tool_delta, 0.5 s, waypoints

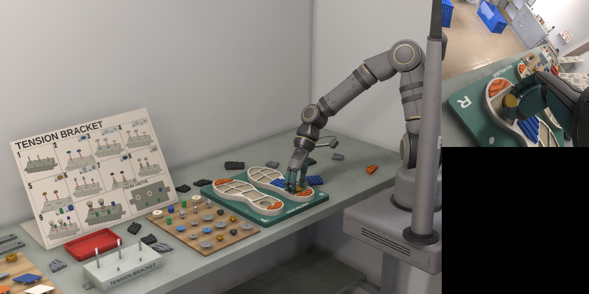R 196 805 1676, -1 100 0, -65 -1 -76, 30, tips 12 16 104, 17 58 106, 3 59 105. Base. Camera 844, -1 37 93, 100 4 0

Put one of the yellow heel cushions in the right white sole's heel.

R500500500500500500508t501498500i500506500m500505500
